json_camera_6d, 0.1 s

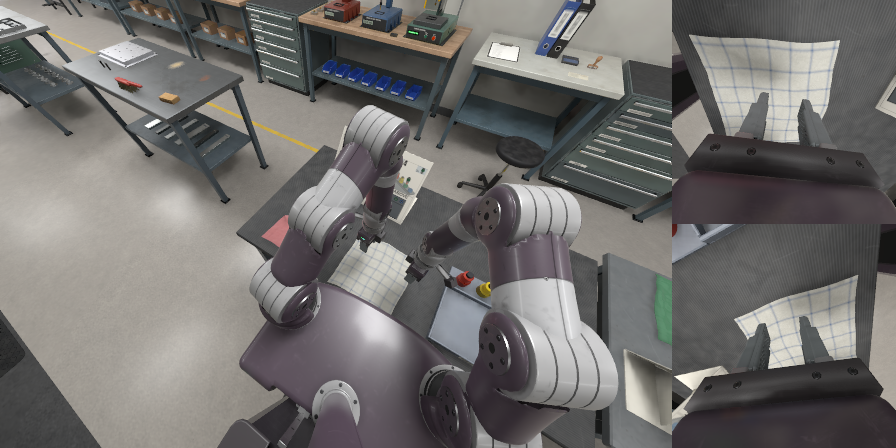R 260 169 758, 0 52 85, -66 64 -39, 42. L 117 72 817, 0 53 85, 65 -64 40, 42. Base. Camera 854, 0 -53 -85
{"right": {"position": [0.260, 0.169, 0.758], "rotation": [0.752, 0.560, -0.348, -0.660, 0.642, -0.391], "gripper": 0.042}, "left": {"position": [0.117, 0.072, 0.817], "rotation": [-0.757, -0.553, 0.348, 0.653, -0.640, 0.404], "gripper": 0.042}, "base": [0.000, 0.000, 0.000]}

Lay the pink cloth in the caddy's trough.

{"right": {"position": [0.260, 0.168, 0.758], "rotation": [0.752, 0.560, -0.348, -0.660, 0.642, -0.391], "gripper": 0.042}, "left": {"position": [0.116, 0.072, 0.818], "rotation": [-0.757, -0.553, 0.348, 0.653, -0.640, 0.405], "gripper": 0.042}, "base": [-0.017, 0.061, 0.014]}
